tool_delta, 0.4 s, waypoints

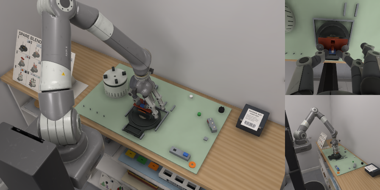R -23 1058 935, 0 100 0, 85 0 -53, 20, tips 0 -23 175, 30 95 176, 0 20 178, -30 95 177. Base. Camera 1197, -2 73 68, 100 2 0

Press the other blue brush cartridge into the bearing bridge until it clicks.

R500501489500500500503t500499500i500515492m500502500r500514493
